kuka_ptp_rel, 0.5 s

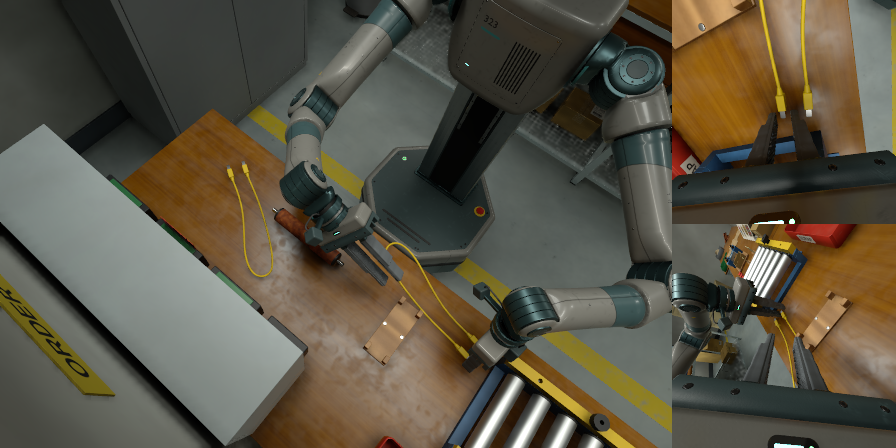R joints 59 10 -38 80 -93 80 25, 678 108 150, -5 85 -53, 41 -46 -78, 30. L joints 62 48 -57 99 -119 100 -60, 667 361 20, 20 10 -97, -96 20 -18, 22. Torso joints 691. Base. Camera 968 144 965, -35 -22 -91, -63 77 6

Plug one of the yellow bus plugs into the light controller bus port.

R: PTP_REL {A1 0.54, A2 -0.59, A3 -0.97, A4 -0.32, A5 -1.22, A6 -0.17, A7 0.61}
R: GRIP(56.6)
L: PTP_REL {A1 0.02, A2 0.00, A3 -0.02, A4 -0.09, A5 0.12, A6 0.00, A7 -0.07}
L: GRIP(0.4)
